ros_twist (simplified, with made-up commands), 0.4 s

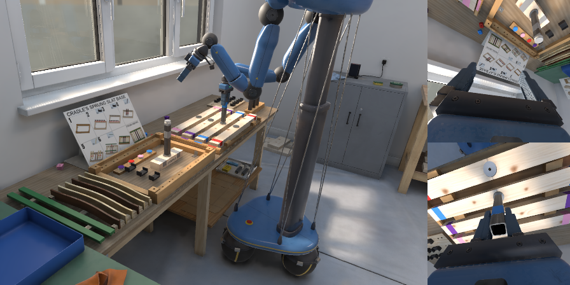R 430 70 178, 1 0 -100, -17 99 0, 30. L 386 475 401, 44 38 -82, -65 76 0, 94. Base. Camera -824 1576 790, 60 -68 -41, -73 -68 7

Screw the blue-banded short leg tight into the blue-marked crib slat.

right_twist: {linear: {x: 0.000, y: -0.001, z: -0.001}, angular: {x: 0.00, y: 0.00, z: -2.16}}
right_gripper: {position: 0.000}
left_twist: {linear: {x: 0.000, y: 0.000, z: 0.000}, angular: {x: 0.00, y: 0.00, z: 0.00}}
left_gripper: {position: 0.094}
cmd_vel: {linear: {x: 0.000, y: 0.000}, angular: {z: 0.000}}
